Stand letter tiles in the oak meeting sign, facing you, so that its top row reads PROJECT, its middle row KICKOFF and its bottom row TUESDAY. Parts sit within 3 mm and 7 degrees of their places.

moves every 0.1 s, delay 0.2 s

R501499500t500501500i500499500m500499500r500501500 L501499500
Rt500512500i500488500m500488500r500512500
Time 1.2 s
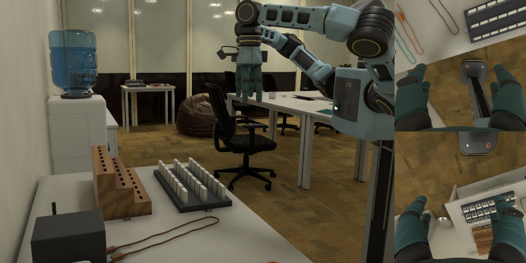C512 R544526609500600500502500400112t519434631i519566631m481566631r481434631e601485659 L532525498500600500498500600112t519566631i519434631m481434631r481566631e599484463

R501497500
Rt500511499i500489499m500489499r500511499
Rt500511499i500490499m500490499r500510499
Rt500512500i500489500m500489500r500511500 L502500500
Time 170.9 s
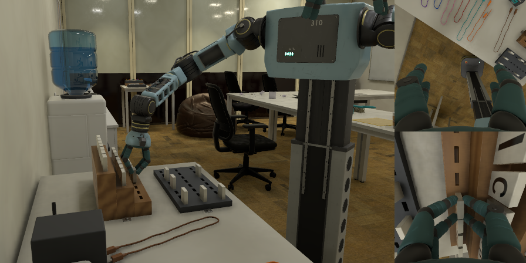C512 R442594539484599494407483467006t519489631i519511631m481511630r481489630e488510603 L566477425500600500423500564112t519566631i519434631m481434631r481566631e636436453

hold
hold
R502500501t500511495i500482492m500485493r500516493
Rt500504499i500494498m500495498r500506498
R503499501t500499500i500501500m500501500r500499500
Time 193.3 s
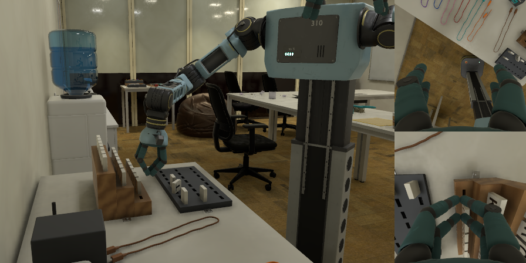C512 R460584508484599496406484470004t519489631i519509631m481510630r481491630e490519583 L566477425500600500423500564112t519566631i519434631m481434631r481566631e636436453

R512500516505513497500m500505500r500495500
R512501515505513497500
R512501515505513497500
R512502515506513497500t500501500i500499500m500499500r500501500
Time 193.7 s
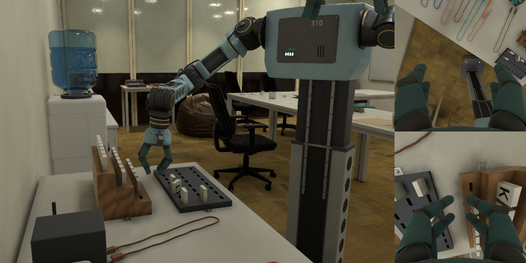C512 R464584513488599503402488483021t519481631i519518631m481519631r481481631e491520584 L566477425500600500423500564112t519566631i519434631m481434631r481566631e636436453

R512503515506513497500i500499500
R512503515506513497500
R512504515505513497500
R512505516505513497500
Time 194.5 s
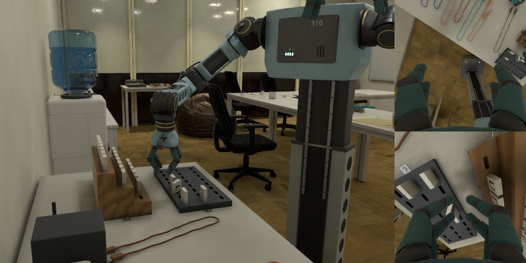C512 R471587522498598517401495512019t519482631i519518631m481518631r481482631e493522586 L566477425500600500423500564112t519566631i519434631m481434631r481566631e636436453

R512514516506517496500
R512516516507518496500
R511517514507517496500
R508515510505513497500
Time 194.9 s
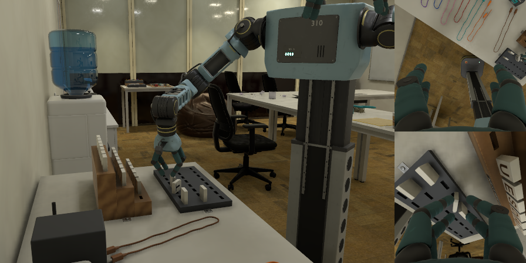C512 R475591527505597524404498529019t519482631i519518631m481518631r481482631e495524586 L566477425500600500423500564112t519566631i519434631m481434631r481566631e636436453

R505513506
R503510503
hold
hold
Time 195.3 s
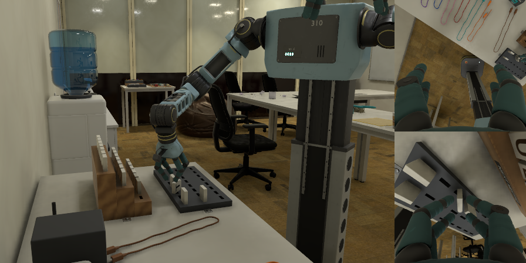C512 R477596530511596527408499540019t519482631i519518631m481518631r481482631e496526585 L566477425500600500423500564112t519566631i519434631m481434631r481566631e636436453

hold
hold
R500507501499499500500
R500514500
R501519501
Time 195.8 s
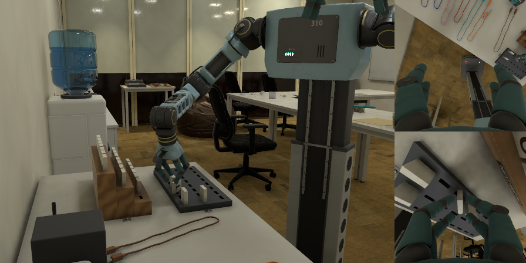C512 R477598530511596527408499540019t519482631i519518631m481518631r481482631e496526585 L566477425500600500423500564112t519566631i519434631m481434631r481566631e636436453

R501519500499499500500
R501516501
R501511501
hold
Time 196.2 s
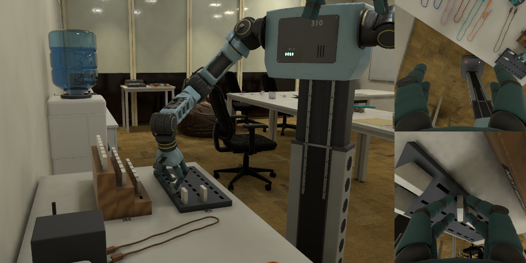C512 R477603530511596526408500539019t519482631i519518631m481518631r481482631e498528583 L566477425500600500423500564112t519566631i519434631m481434631r481566631e636436453

hold
hold
Rt500505500i500494500m500495500r500505500
hold
Rt500506500i500494500m500495500r500505500
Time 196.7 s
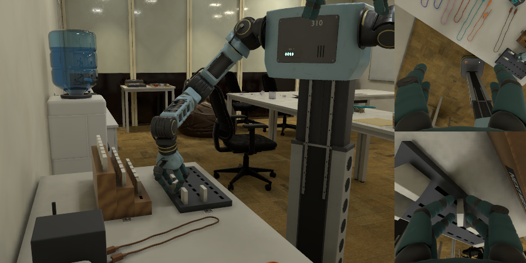C512 R477605530511596526408500539019t519482631i519518631m481518631r481482631e498528583 L566477425500600500423500564112t519566631i519434631m481434631r481566631e636436453

Rt500506500i500494500m500495500r500505500
Rt500505500i500494500m500495500r500505500
Rt500506500i500494500m500500499r500500499
Rt500502499i500498499m500497499r500504499
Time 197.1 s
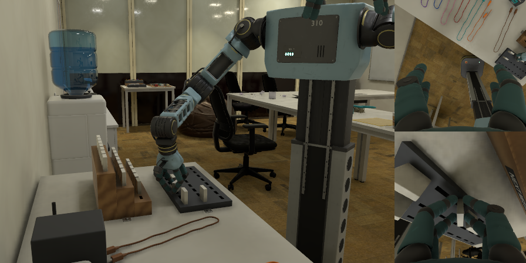C512 R477605530511596526408500539004t519490631i519510631m481513631r481487632e498528583 L566477425500600500423500564112t519566631i519434631m481434631r481566631e636436453

R500496500t500505498i500492496m500489496r500511496
R500491500t500509495i500485491m500482492r500519492
R500484501t500509495i500485491m500481491r500519491
R501479501499500500500t500502499i500495498m500492497r500508497
